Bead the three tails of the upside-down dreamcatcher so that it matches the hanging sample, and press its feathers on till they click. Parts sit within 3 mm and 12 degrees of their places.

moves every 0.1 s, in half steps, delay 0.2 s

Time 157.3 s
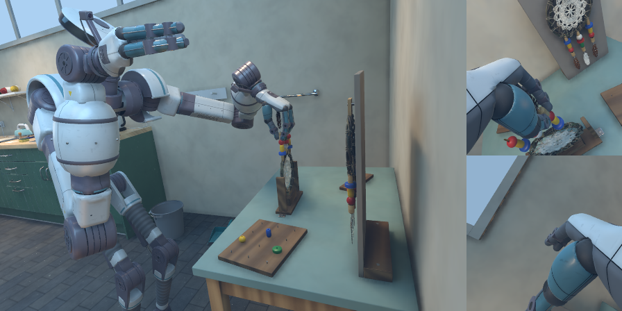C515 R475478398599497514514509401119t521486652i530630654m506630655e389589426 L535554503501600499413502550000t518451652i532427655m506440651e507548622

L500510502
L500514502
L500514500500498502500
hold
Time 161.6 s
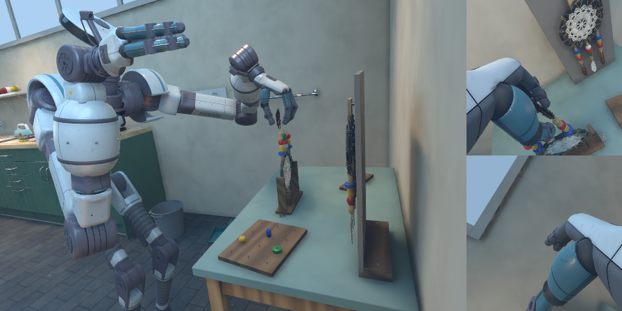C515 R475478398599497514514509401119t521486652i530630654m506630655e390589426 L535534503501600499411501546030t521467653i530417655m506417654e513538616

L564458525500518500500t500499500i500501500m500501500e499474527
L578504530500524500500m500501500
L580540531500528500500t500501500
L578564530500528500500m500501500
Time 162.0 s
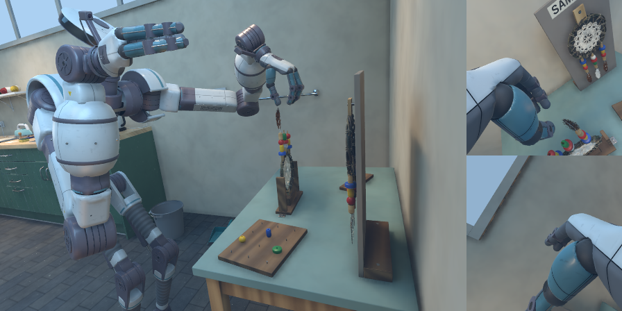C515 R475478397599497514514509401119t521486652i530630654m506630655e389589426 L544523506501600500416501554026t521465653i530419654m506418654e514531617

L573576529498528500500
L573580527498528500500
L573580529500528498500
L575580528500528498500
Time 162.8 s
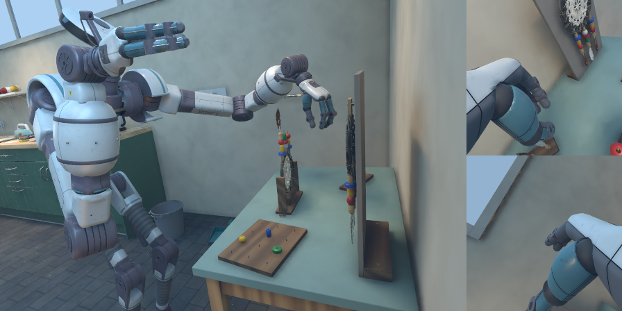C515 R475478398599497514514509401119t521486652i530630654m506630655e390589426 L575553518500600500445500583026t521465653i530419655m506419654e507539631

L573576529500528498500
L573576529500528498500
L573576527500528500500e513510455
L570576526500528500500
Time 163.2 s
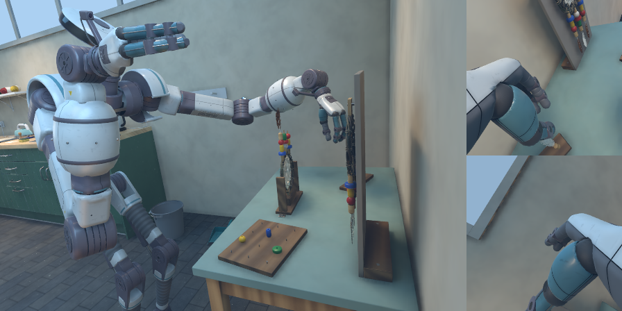C515 R475478398599497514514509401119t521486652i530630654m506630655e390589426 L591569524500600500463500593026t521465653i530419655m506419654e507543627

L564566523501526498500
L546548517501518498500
L527528510501510498500
L512512505
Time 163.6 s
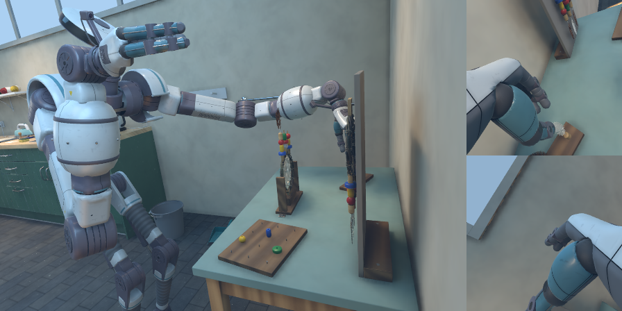C515 R475478398599497514514509401119t521486652i530630654m506630655e390589426 L605584529499600499482501598026t521465653i530419655m506419654e510545616

hold
L500498500
hold
L500506500
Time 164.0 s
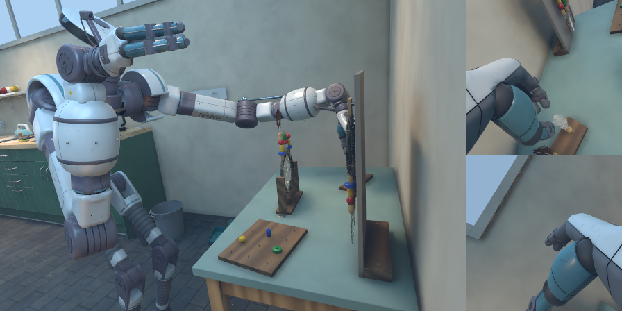C515 R475478398599497514514509401119t521486652i530630654m506630655e390589426 L607586530500600500484500599026t521465653i530419655m506419654e511545612

L498520500
L498540500
L498568499500502500500
L498590500
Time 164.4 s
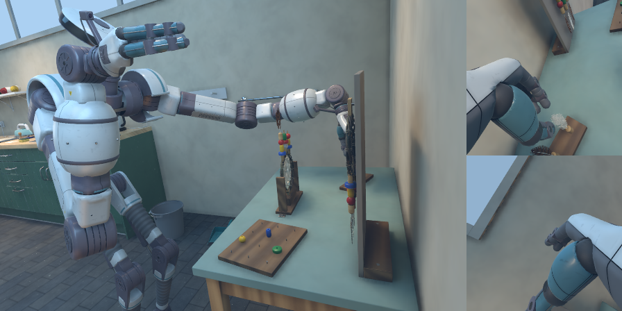C515 R475478398599497514514509401119t521486652i530630654m506630655e390589426 L607589530500600500484500599026t521465653i530419655m506419654e511546612

L500596500
L500582500
L500560498e494516491
L500542500
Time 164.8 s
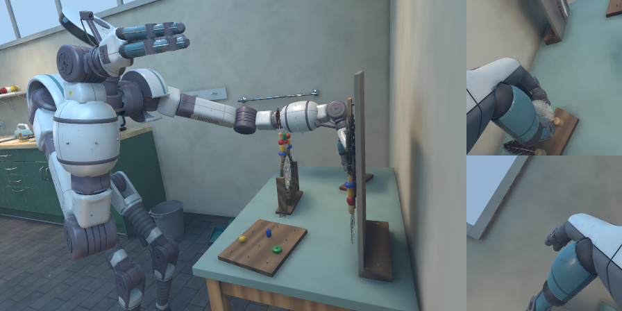C515 R475478398599497514514509401119t521486652i530630654m506630655e390589426 L607607530500600500485500599026t521465653i530419655m506419654e509552610

L500532500
L498526500
L500514500
hold
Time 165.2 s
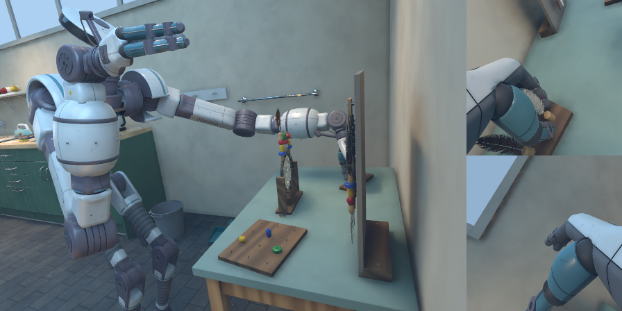C515 R475478398599497514514509401119t521486652i530630654m506630655e389589426 L607616530500600500485500599026t521465653i530419655m506419654e508555608

hold
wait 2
Lt500499500i500502500m500501500
L499500502t500496500i500505500m500504500
Li500506500m500504500
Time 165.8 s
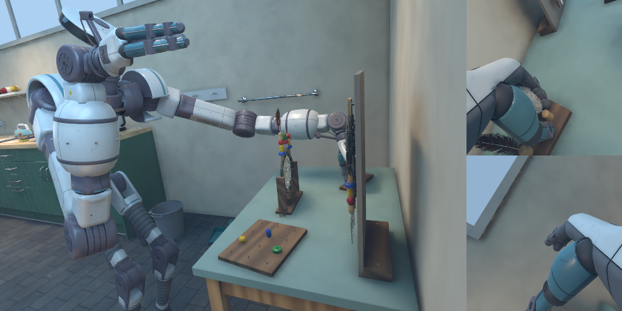C515 R475478398599497514514509401119t521486652i530630654m506630655e389589426 L607617530500600500485500599026t521465653i530419655m506419654e508556607

L500498500t500496500i500506500m500505500
Lt500496500i500506500m500505500
Li500506500m500505500
Lt500496500i500501499m500505500
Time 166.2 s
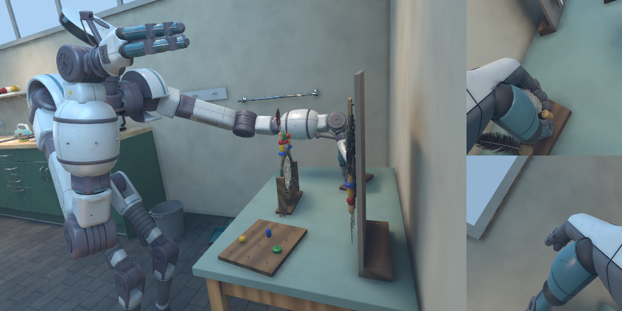C515 R475478398599497514514509401119t521486652i530630654m506630655e389589426 L607617530500600500485500599016t522461653i530425655m506424654e508556608

Lt500501500m500505500
Lm500505500
Lm500505500
Li500499500m500505500
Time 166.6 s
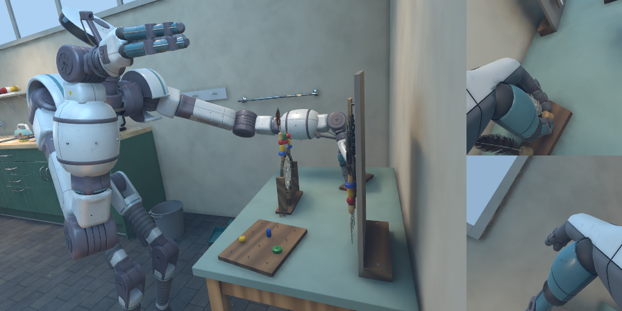C515 R475478398599497514514509401119t521486652i530630654m506630655e389589426 L607617530500600500485500599011t521460653i530426654m506430654e508556608

Lt500493498i500503499m500501499
Lt501485496i499508498m500502498
Lt502480494i499512496m500503497
Lt502484495
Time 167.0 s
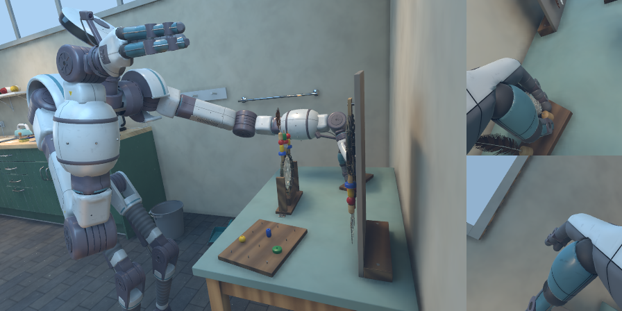C515 R475478398599497514514509401119t521486652i530630654m506630655e389589426 L607617530500600500485500599007t521458652i530427654m506435654e508556608

Lt503486496i500513495
Li500514495
hold
Lt505487496m500501500
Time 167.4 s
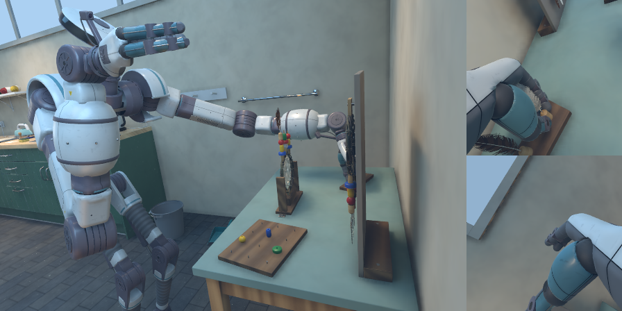C515 R475478398599497514514509401119t521486652i530630654m506630655e389589426 L607617530500600500485500599001t519454652i530427654m506437651e508556608

L500498500
L500484500
L500468500
L500450500
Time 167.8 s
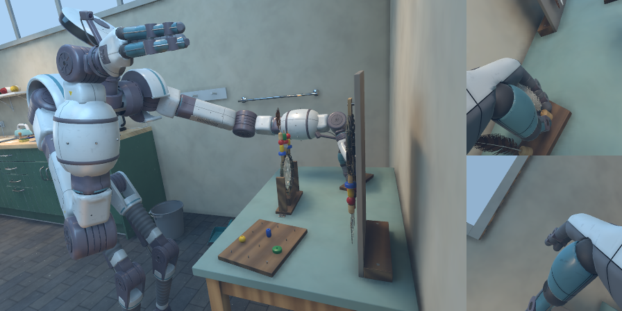C515 R475478398599497514514509401119t521486652i530630654m506630655e389589426 L607616530500600500485500599001t519454652i531427654m506438652e508556608

L496440499
L489434499500498502500
L479436497500494502500
L458432490500490500500t506487496i499514495e489484556
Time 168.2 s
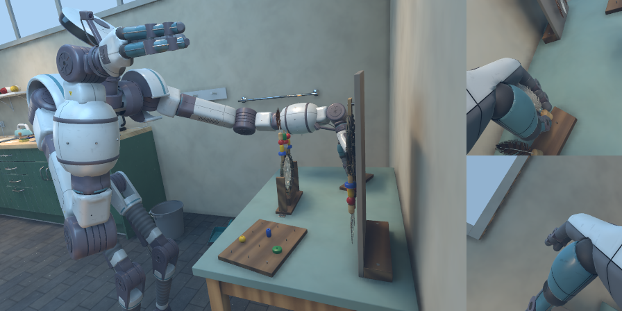C515 R475478398599497514514509401119t521486652i530630654m506630655e389589426 L606606530500600500485500599001t519454652i531427654m506438652e508553610

L439426487500484500500
L428418485500482500500
L423418482498480500500
L425418482499480502500
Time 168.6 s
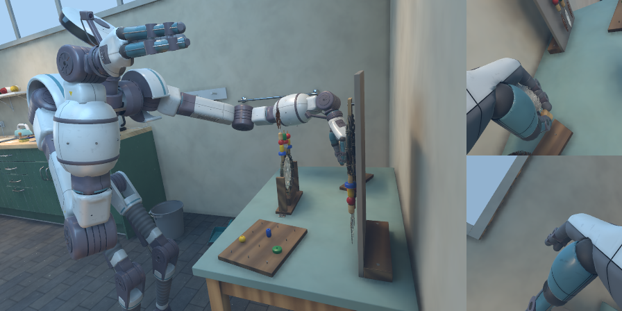C515 R475478398599497514514509401119t521486652i530630654m506630655e389589426 L597591528501600501476499597001t520454652i531427654m506438651e507550621

L425418482499482502500
L425418482499482502500
L425418482499482502500
L426418484500480502500t507487496i499515495
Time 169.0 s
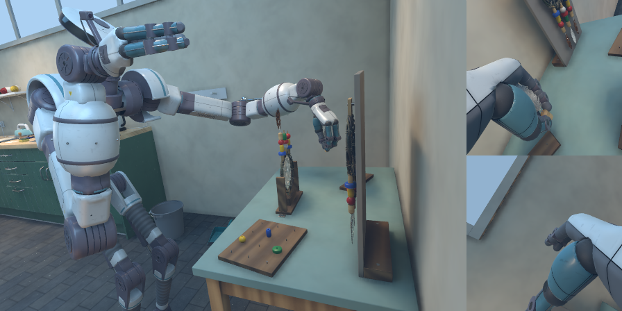C515 R475478398599497514514509401119t521486652i530630654m506630655e389589426 L581573524501600500463500593001t520454652i531427654m506438651e503545633

L425418482500480502500e501468520
L425418482500480500500
L423420482500480500500
L419436481500482502500
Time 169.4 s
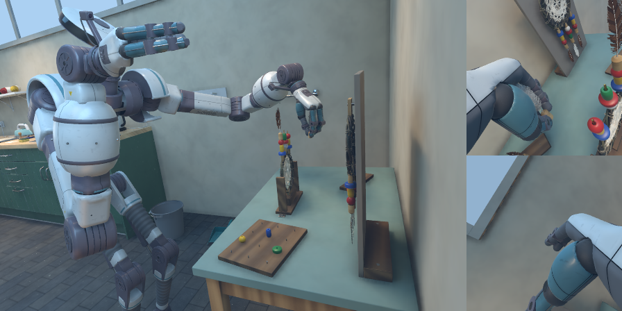C515 R475478398599497514514509401119t521486652i530630654m506630655e389589426 L565556521501600500449500586001t521454652i531427655m506438651e503540638

L417452482499484502500
L432474484499488502500
L452488489500492502500
L476498494
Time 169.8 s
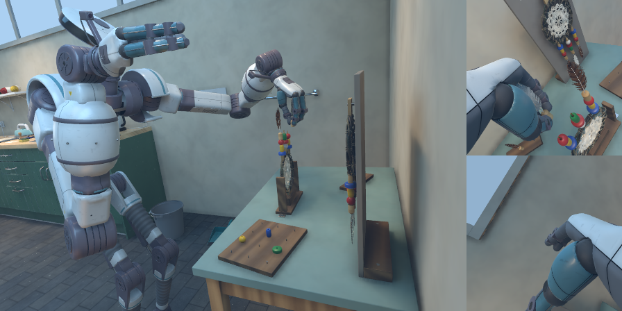C515 R475478398599497514514509401119t521486652i530630654m506630655e389589426 L548544517501600500439501579001t521454652i531427655m506438651e504536639

hold
hold
hold
hold
